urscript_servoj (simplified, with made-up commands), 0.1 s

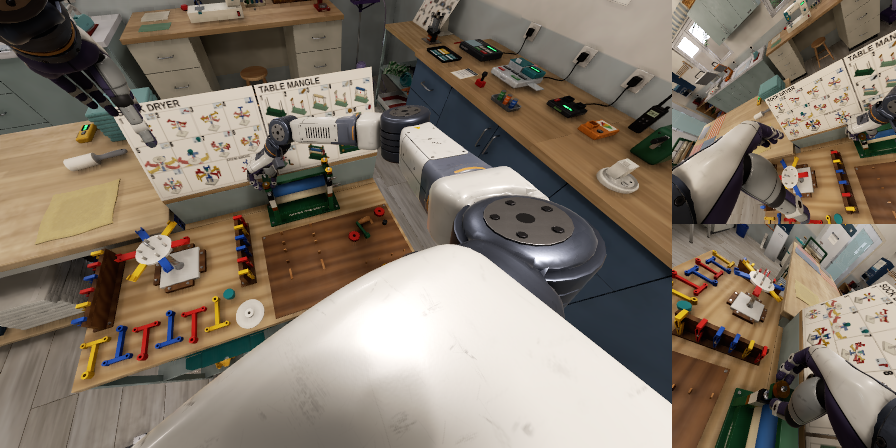R joints 70 37 -86 65 100 -44 -37, 664 -187 210, 0 -1 -100, 58 82 0, 27, tips 16 26 124, 24 68 125, 6 68 125, -10 40 65, -21 40 58. L joints 105 18 -78 94 69 -96 73, 562 -6 569, 0 0 -100, -100 0 0, 96, tips 15 12 123, 21 -106 124, 4 -106 125, -13 -107 122, -28 -104 102. Torso joints 910. Base. Head -39 57. Camera 104 -44 782, 42 -34 -84, -63 -78 0
right: servoj([1.2198, 0.6437, -1.5058, 1.1365, 1.7533, -0.7648, -0.6495])
right: rq_move(183)
right: set_thumb([0.016, 0.026, 0.124])
right: set_index([0.024, 0.068, 0.125])
right: set_middle([0.006, 0.068, 0.125])
right: set_ring([-0.010, 0.040, 0.065])
right: set_little([-0.021, 0.040, 0.058])
left: servoj([1.8334, 0.3077, -1.3579, 1.6430, 1.2120, -1.6815, 1.2761])
left: rq_move(0)
left: set_thumb([0.015, 0.012, 0.123])
left: set_index([0.021, -0.106, 0.124])
left: set_middle([0.004, -0.106, 0.125])
left: set_ring([-0.013, -0.107, 0.122])
left: set_little([-0.028, -0.104, 0.102])
set_torso([0.910])
set_base([0.000, 0.000, 0.0000])
set_head([-0.6764, 0.9995])

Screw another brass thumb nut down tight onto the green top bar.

right: servoj([1.2205, 0.6463, -1.5059, 1.1411, 1.7516, -0.7646, -0.6458])
right: rq_move(170)
right: set_thumb([0.014, 0.023, 0.125])
right: set_index([0.024, 0.070, 0.126])
right: set_middle([0.006, 0.069, 0.125])
right: set_ring([-0.010, 0.040, 0.066])
right: set_little([-0.021, 0.040, 0.059])
left: servoj([1.8345, 0.3071, -1.3574, 1.6456, 1.2125, -1.6834, 1.2788])
set_base([0.000, 0.000, -0.0002])
set_head([-0.6778, 0.9984])
